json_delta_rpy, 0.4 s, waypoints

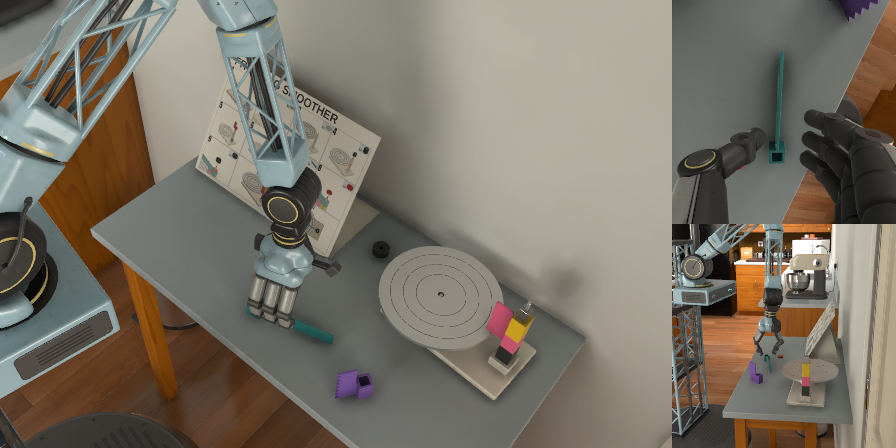R 487 -110 883, -10 -4 -99, -89 -44 11, 46, tips 0 -36 176, 30 33 178, 0 33 178, -30 33 178. Base. Camera 16 -740 2026, 45 48 -76, 77 -64 6

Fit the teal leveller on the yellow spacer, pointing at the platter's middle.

{"arm": {"position": {"x": -1.3, "y": 2.8, "z": -4.4}, "thumb": {"thumb_x": 0.0, "thumb_y": 0.4, "thumb_z": -0.1}, "index": {"index_x": 0.0, "index_y": 0.1, "index_z": -0.1}, "middle": {"middle_x": 0.0, "middle_y": 0.2, "middle_z": -0.2}, "ring": {"ring_x": 0.0, "ring_y": 0.1, "ring_z": -0.1}}, "base": {"forward": -0.2, "left": 0.0, "turn_left": 0.0}}
